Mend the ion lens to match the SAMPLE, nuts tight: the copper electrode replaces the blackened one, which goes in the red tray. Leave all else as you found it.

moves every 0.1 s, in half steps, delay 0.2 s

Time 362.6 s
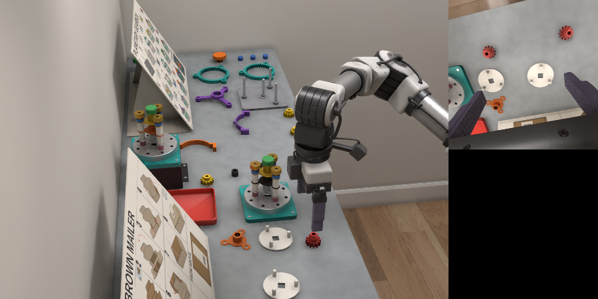C533 R536691490499600499512499401110e585654563

hold
R500494500
R500482500e500482500
R500464500e500464500
R500450500e500452500
R500446500e500450498
R500448500e500452498
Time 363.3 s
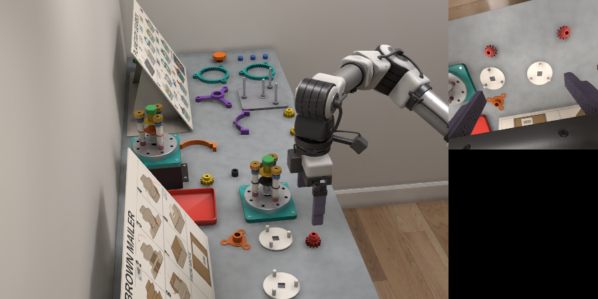C533 R536684490499600499512499401110e586648563

R500454500e500456500
R500456500e500456500
R500458500e500456500
R500468500e500460502
R500484500e500476504
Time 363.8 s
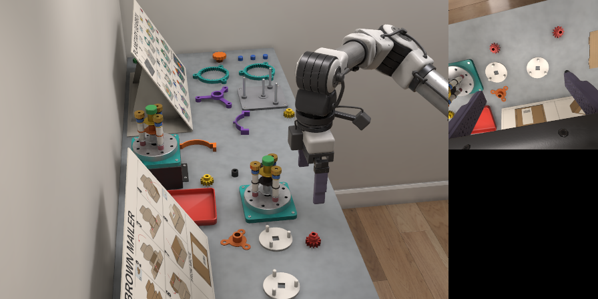C533 R536672490499600499512499401110e586637562

R500496500
hold
hold
hold
hold
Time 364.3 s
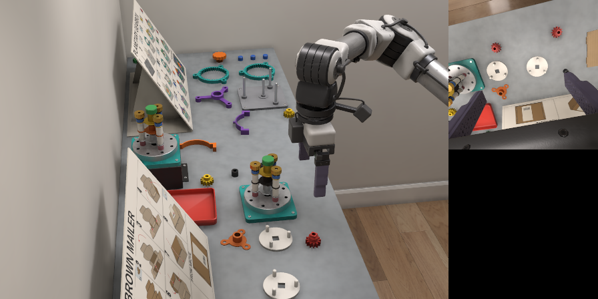C533 R536670490499600499512499401110e585634563

B503498500
B511493500
B520487500
B523485500
B515490500
hold
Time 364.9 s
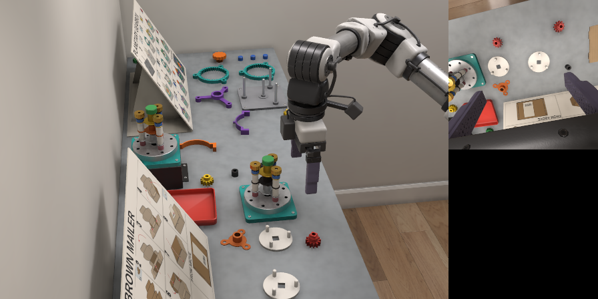C533 R529670493499600499512499401110e579633566

hold
hold
hold
hold
hold
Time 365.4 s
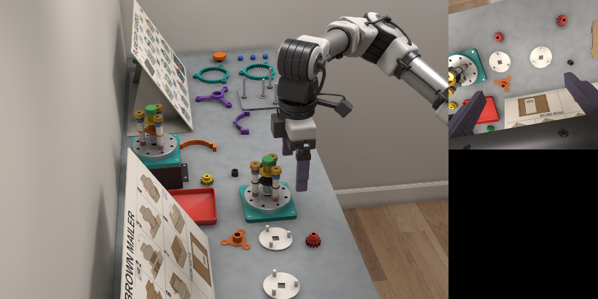C533 R528670494499600499512499401110e577633567

hold
hold
R500500506500504500500
R502500514500510498500
R503500524502516498500
R501502534502522498500
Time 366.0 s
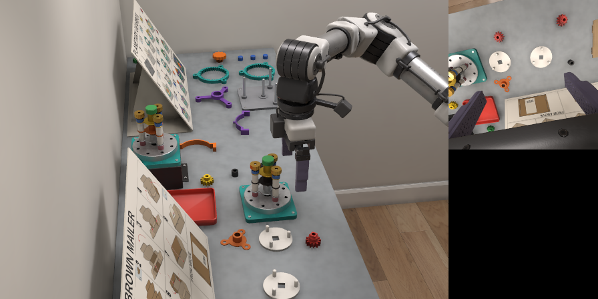C533 R528670494499600499511499401110e578633567

R501502544500528500500
R504504552500534500500
R504506556500538500500
R504508558500538500500
R504510558500538500500
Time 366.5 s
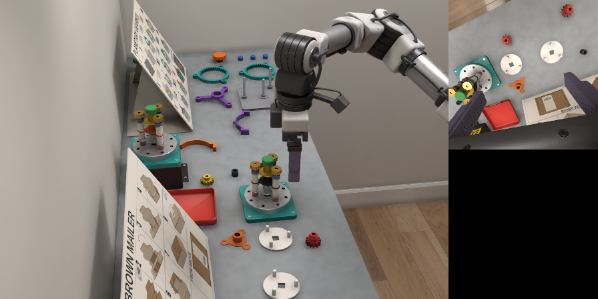C533 R528671505500600500487500401110e586633573

R504510558500538500500
R504512558500538500500
R502514558502538500500
R502518558502540500500
R502518558500540500500e541496517
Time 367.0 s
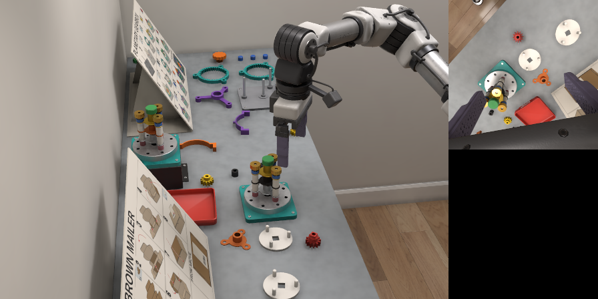C533 R529673520500600499455499411110e596634580

R504520556500538500500
R504520554500536500500
R504518548500530500500
R501516540500526500500
R501512528502520500500
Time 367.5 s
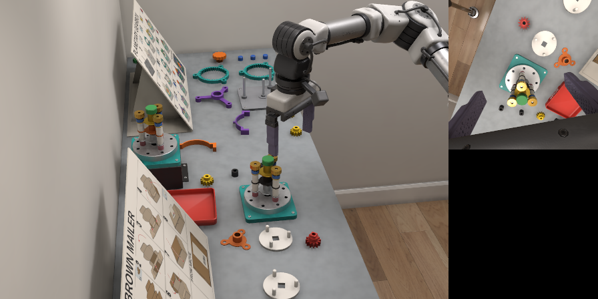C533 R530678534500600499428500430110e605634584

R501508518502514500500
R500504510
hold
hold
hold
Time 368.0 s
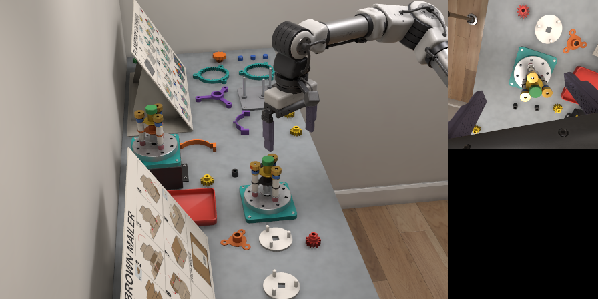C533 R530680539500600500420500440110e607634585

R492494502500500502460
R484492507500500502460
R472504509500500502460
R468528511500500500460
R476558509498500500460
R490580504500500500460
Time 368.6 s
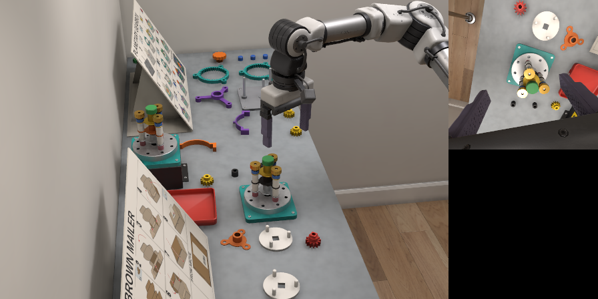C533 R526681541499600500420499440083e604636584

R500584500500500502473
R500578498
R500558500
R500540500
R500528500
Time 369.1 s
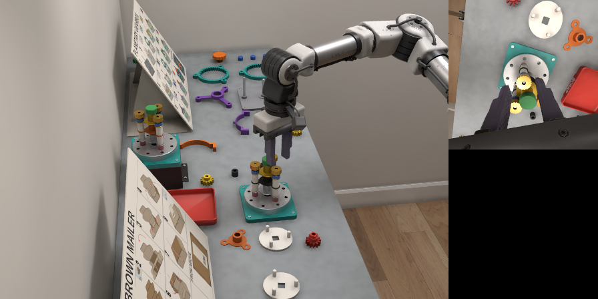C533 R524699541499600500420499440035e603645587

R502524500
hold
hold
hold
hold
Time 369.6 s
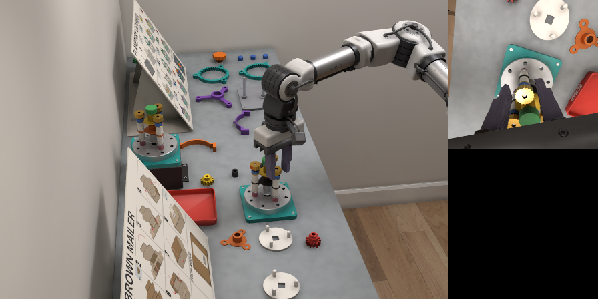C533 R524705541498600500420499440035e603647588

hold
R498500500500546498495
R496500500500592498500
R494500500500618500500
R496500500500612500500
R496500500500574500485
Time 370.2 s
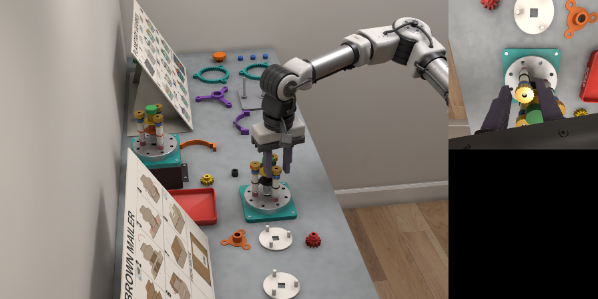C533 R524705541499600500401499487030e603643586

R498500498500524500500
R500500498500460500500
R502500500500412500500
R504500500500386500500
R504500500500378500500
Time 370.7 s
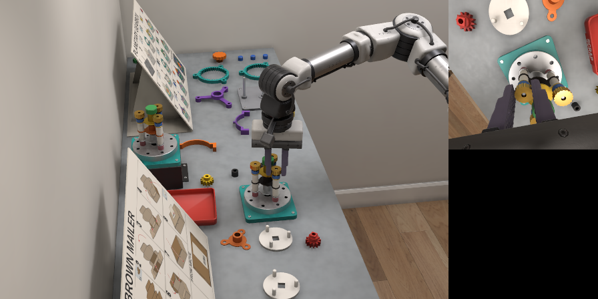C533 R523705541499600500400499491023e602643586

R504500502500380500500
R504500502500380500500e502520506
R502500504500380500500
R502500504500388500510
R502500502500426500506
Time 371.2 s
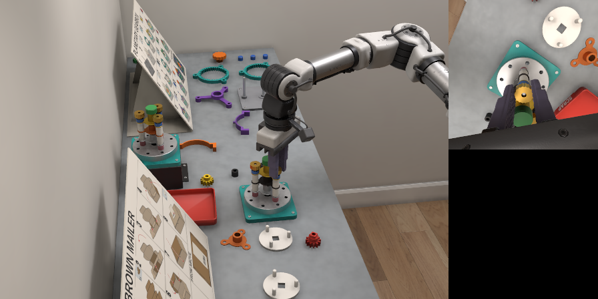C533 R524705542499600500458500409023e603649588

R502500500500476500500
R500500498500540500500
R500500496500590500500
R498500496500616500500
R498500496500620500500
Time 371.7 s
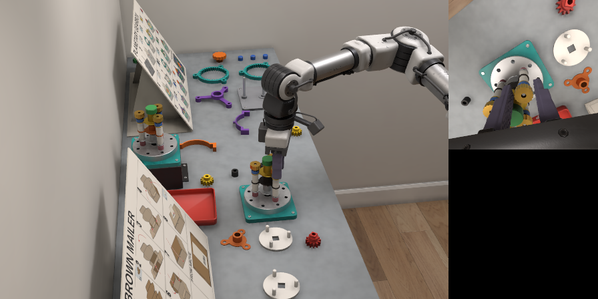C533 R524705542499600500461500408029e603650588

R496500498500620500500
R494500498500620500500
R494500498500620500500
R496500500500612500485
R498500500500572500500
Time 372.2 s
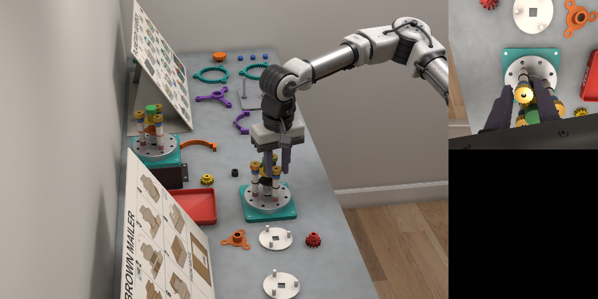C533 R523705541500600500401500488029e602643586

R500500500500522500500
R500500500498458502500
R502500500498410502500
R504500500500386500500
R504500502500382500500
